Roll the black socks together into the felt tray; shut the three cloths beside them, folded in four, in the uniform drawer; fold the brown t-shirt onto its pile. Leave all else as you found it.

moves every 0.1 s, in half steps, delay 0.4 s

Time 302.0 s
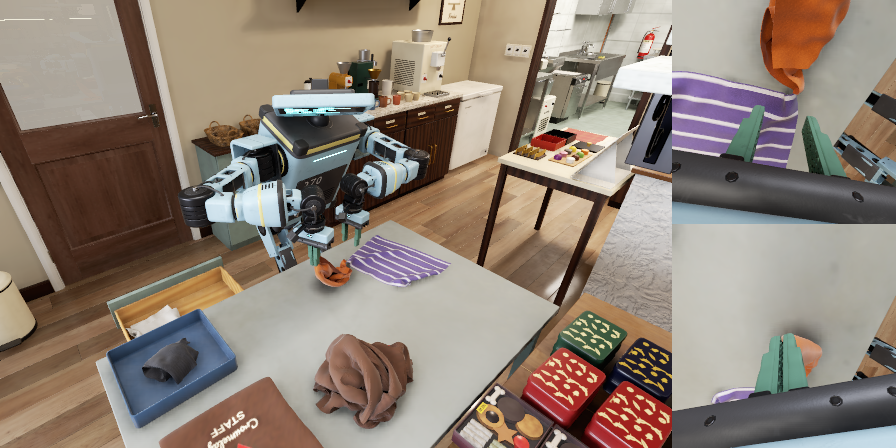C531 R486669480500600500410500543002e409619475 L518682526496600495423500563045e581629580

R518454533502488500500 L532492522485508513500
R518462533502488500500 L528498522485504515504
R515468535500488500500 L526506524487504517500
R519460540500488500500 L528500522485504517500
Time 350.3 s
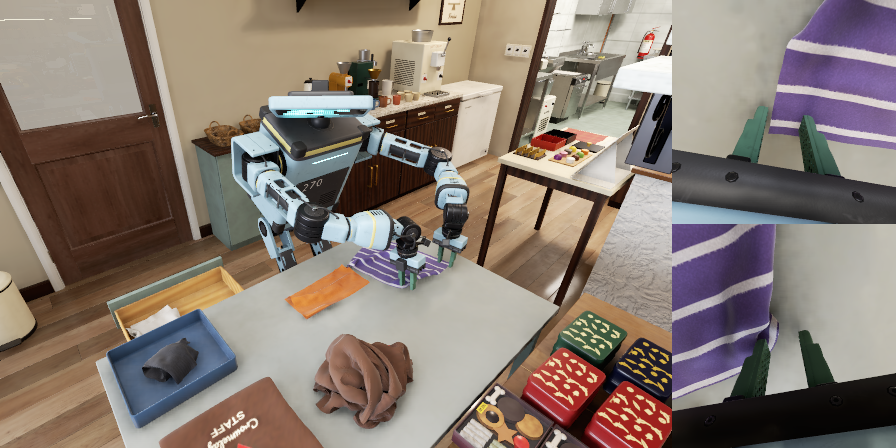C531 R563709495510599490571486431032e483641488 L605711530500600500424500565034e605639605

R503508490 L500508500500500500493
R507508481 L500508500500500500488
R510508475
R510508475 L502508498500500500494
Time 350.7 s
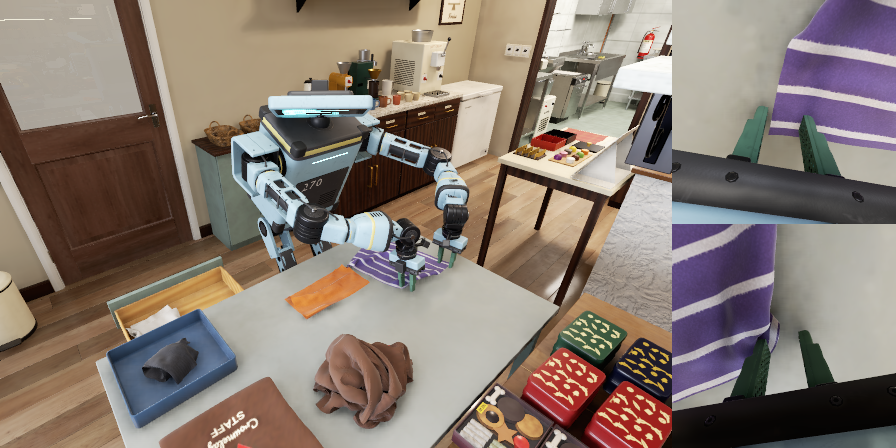C531 R563710495510599490571486431031e483642488 L605711530500600500424500565034e605639605

R510508475
R510508475 L502508500498500498494
R508508475
R508508475 L502508500500500500497
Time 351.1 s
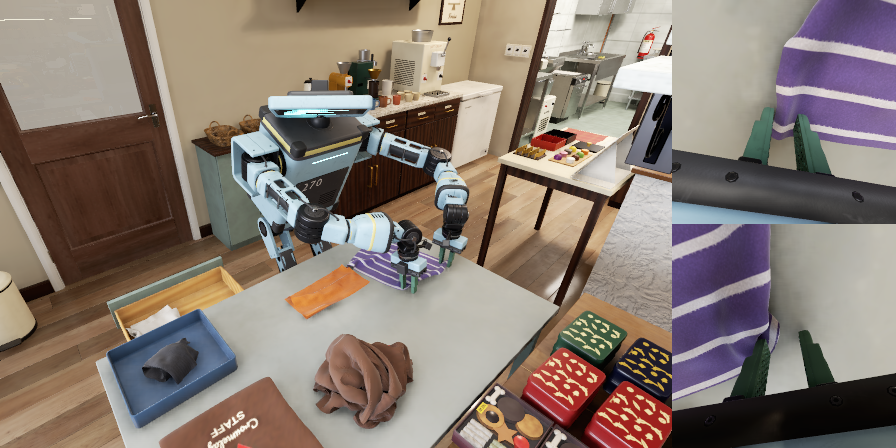C531 R564710493510599491571487431032e484642489 L605711531500600500424500565022e605639605

R510508475
R510508475 L502508500500500500495
R508508475
R508508475
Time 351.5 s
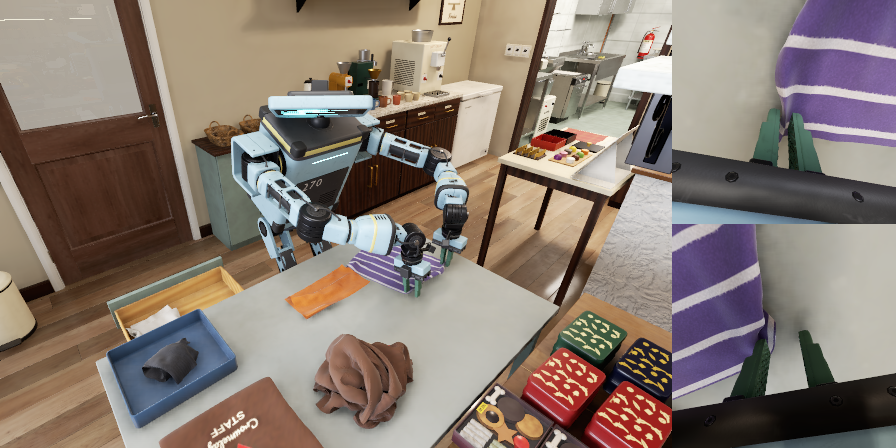C531 R566710487510599491571487431032e485642491 L605711530500600500424500565006e605639605

hold
R503508492
hold
hold
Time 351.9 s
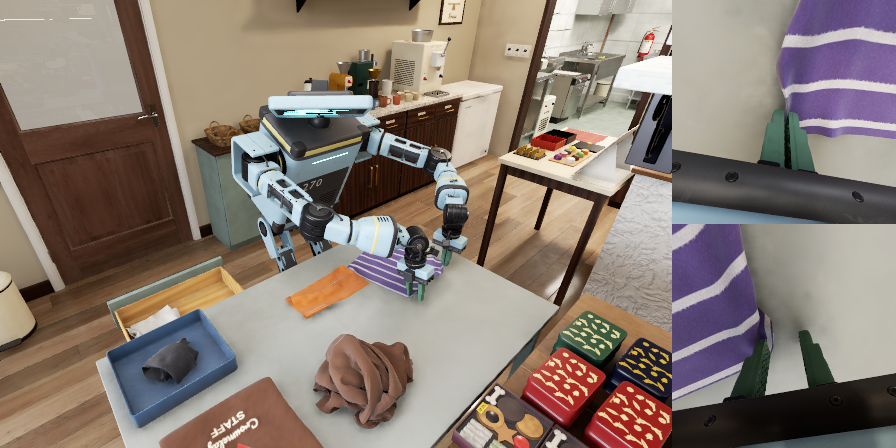C531 R568710483510599491571487431032e487642492 L605711530500600500424500565002e605639605

hold
R500506496
R500496496502498502500
R498484498504494506500
R500470502507492509500 L502508500
R500464502509490511500e519474511
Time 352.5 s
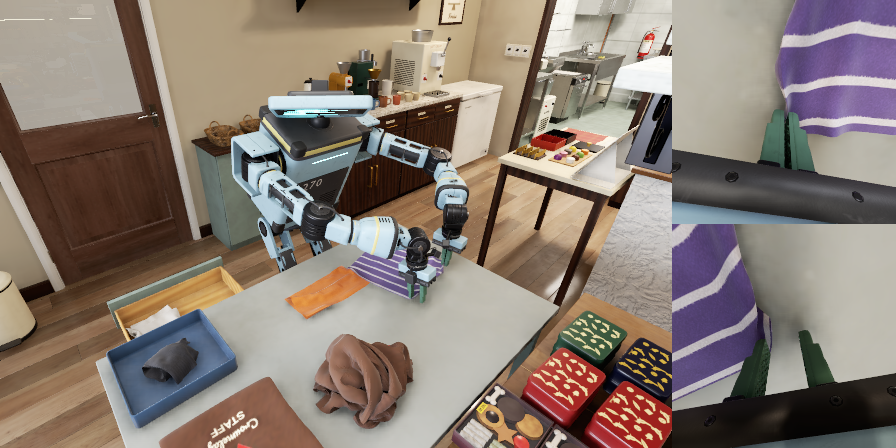C531 R569710482510599491571487431032e488642493 L605711530500600500424500565002e605639605

R500468502509490511500e519474515
R500476502507494509500
R500486500
hold
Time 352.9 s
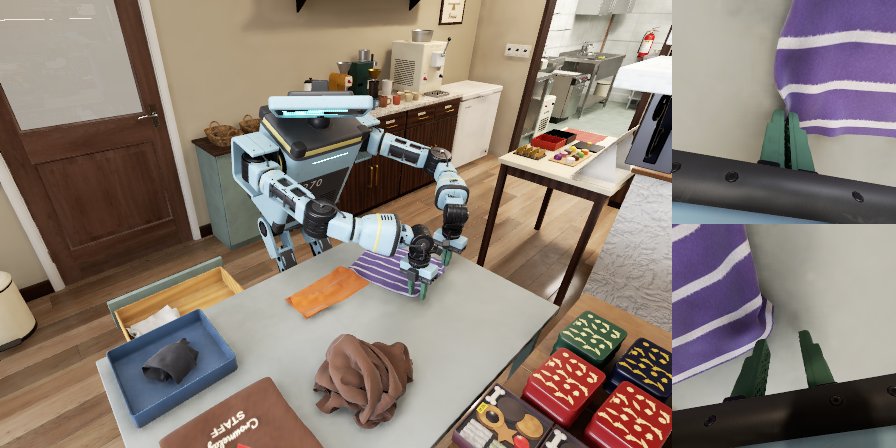C531 R568706481505600496574493433032e489640494 L605711530500600500424500565002e605639605

hold
hold
hold
hold
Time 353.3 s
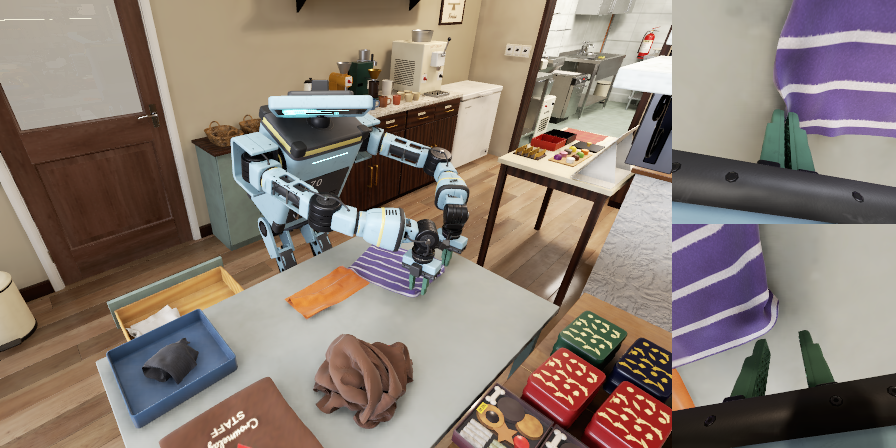C531 R568701482500600500577500436032e493636496 L605711530500600500424500565002e605639605

R500502498
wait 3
R504510506500504500500
R505518514500510500500
R506524521500514500500
R506528523500514500497
R507528519500512500500
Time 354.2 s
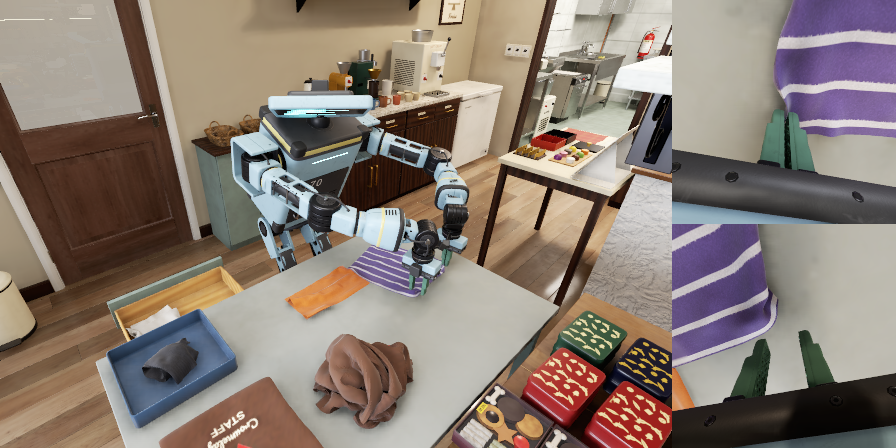C531 R568702482500600500576500435032e493637496 L605711530500600500424500565002e605639605

R505524514500510500500
R501522508
R500518502
R500514500
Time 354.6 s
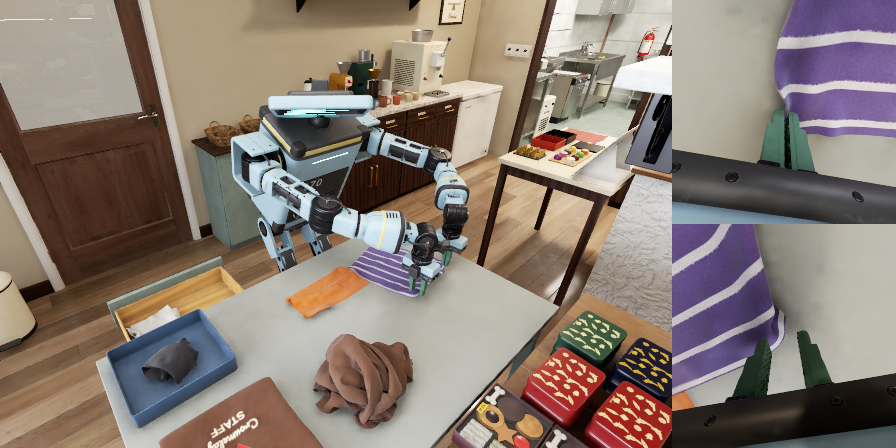C531 R569707486500600500570500429029e494639498 L605711530500600500424500565002e605639605

R500512500
hold
hold
R500510500500500502495
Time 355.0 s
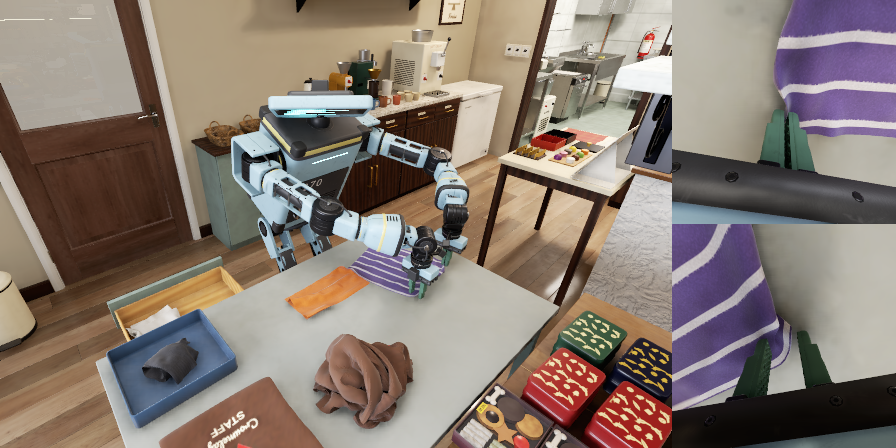C531 R569711488500600500568499426029e494642499 L605711530500600500424500565002e605639605

hold
R500510500500500500500
hold
R500510498500500500495
hold
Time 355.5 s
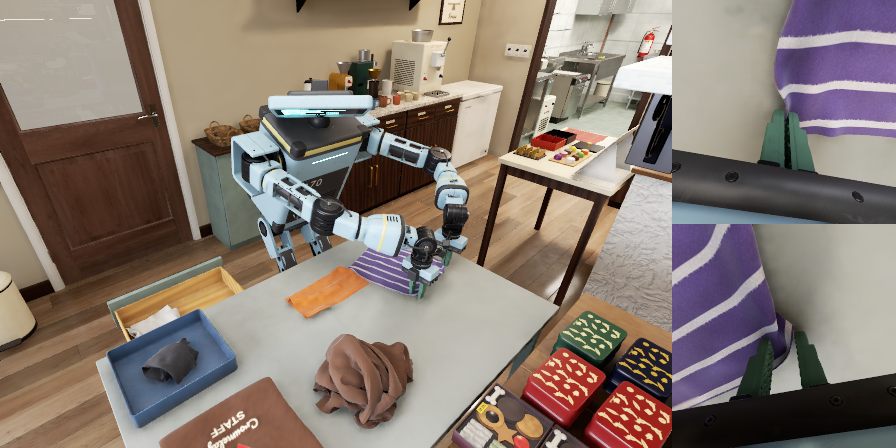C531 R569711488500600500568500426024e495642500 L605711530500600500424500565002e605639605

hold
hold
R500510498500500500495
hold
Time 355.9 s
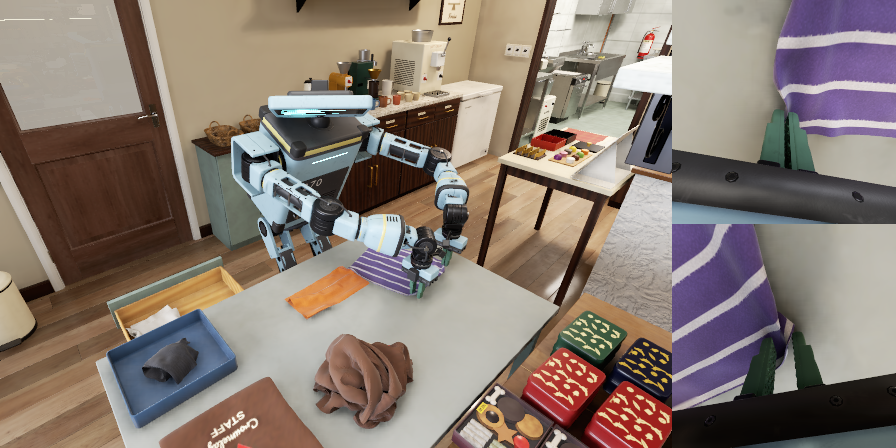C531 R569711488500600500568500426019e495642500 L605711530500600500424500565002e605639605

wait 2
R500510498498500500496
hold
R502510498500500500497
hold
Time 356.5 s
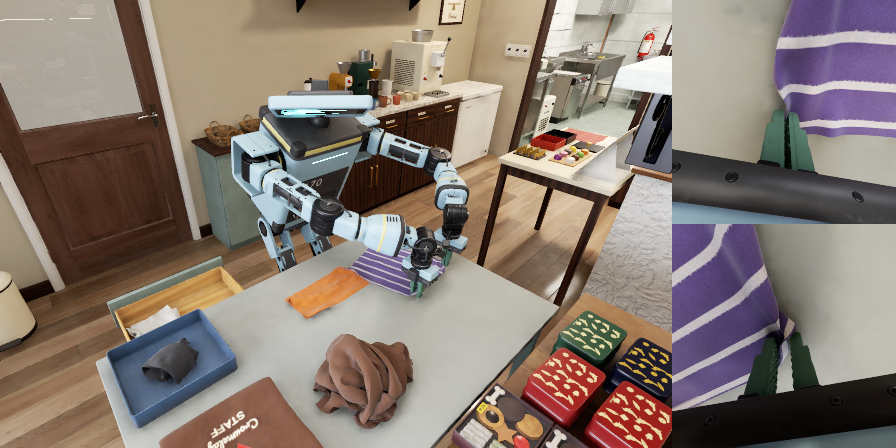C531 R569711488500600501567500426014e494642500 L605711530500600500424500565002e605639605

R500510498500500500497
hold
hold
hold
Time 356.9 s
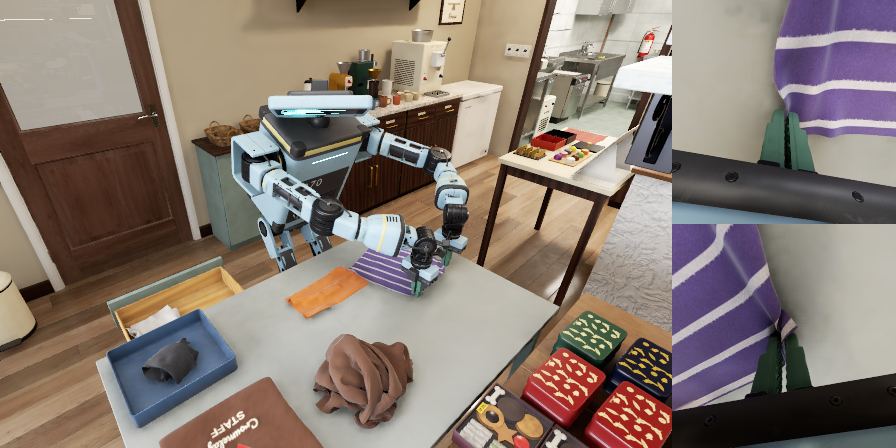C531 R569711488500600500567500426006e494642500 L605711530500600500424500565002e605639605

hold
R498510498498498502490
hold
R498510498500500502500
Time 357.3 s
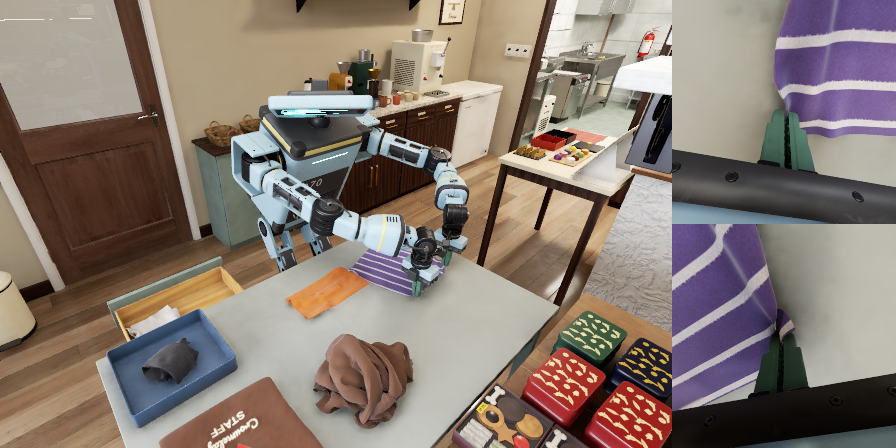C531 R569711488501600501567500426002e494642500 L605711530500600500424500565002e605639605

hold
hold
R494492502498498500500 L496488506
R488472505496498498500 L491468509502500498500
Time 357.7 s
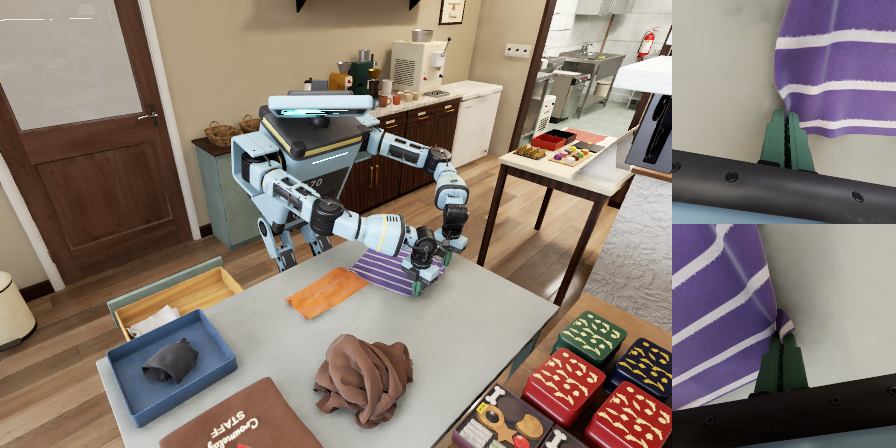C531 R569711488501600500568500427002e494642500 L605711530500600500424500565002e605639605

R483450509494498496500 L485444511502498496500e509466511
R479438512494496494500 L479434514504498498500e509460511
R477440514494496494500 L479434518504498498500
R475448516496496496500e468466466 L474442520504498498500
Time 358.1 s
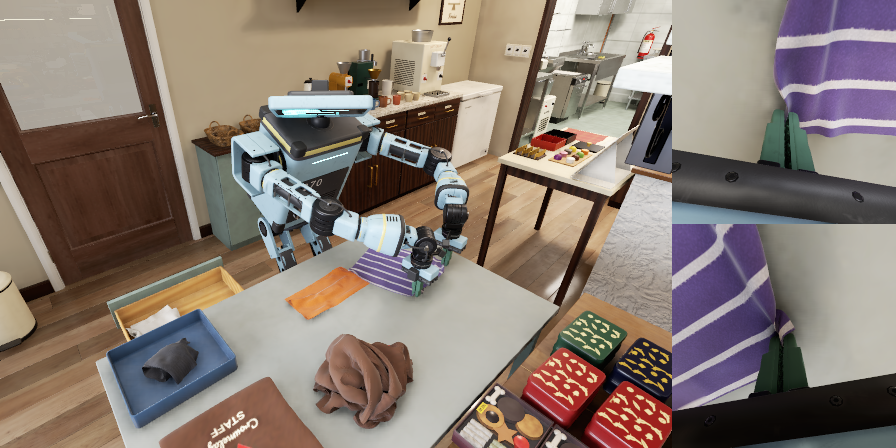C531 R569711488500600500568500427002e493642498 L605710531500600500424500565002e605639606

R470456520496496496500 L470450524502498496500
R464460525494496496500 L464458529502498496500
R458464531494496496500 L455462535502498498500
R455468535496496496500 L449466540502498498500
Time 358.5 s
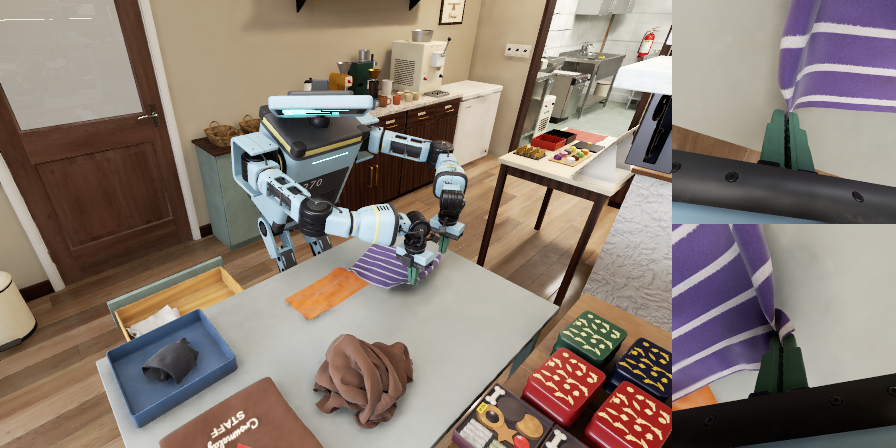C531 R565698490505600495570493429002e485636489 L601697534502600502423501564002e607632609

R453478539496498496500 L447474542502498496500
R451486540496498496500 L447484544502498496500e503486514
R449494538496496496500 L445494544502498496500e503490512
R449500540496496496500 L443500544500498496500e501496508
